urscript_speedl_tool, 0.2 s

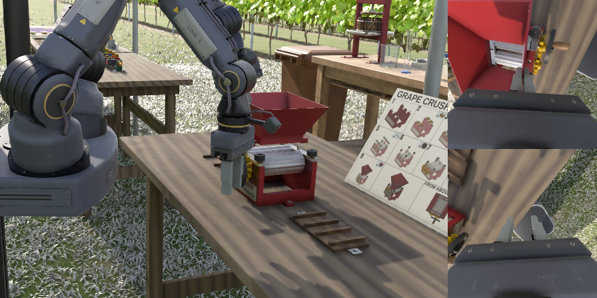R 31 397 1130, 0 100 1, -45 1 -89, 36. L 68 291 1399, 30 95 13, -87 33 -37, 3. Base. Camera 519, 1 27 96, 100 -4 0

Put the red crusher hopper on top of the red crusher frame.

speedl(in_tool([0.000, 0.000, 0.000, 0.00, 0.00, 0.00]), a=5) # right
rq_move(171) # right
speedl(in_tool([-0.003, 0.000, 0.002, 0.02, -0.01, 0.00]), a=5) # left
rq_move(255) # left
set_base([0.000, 0.000, 0.00])
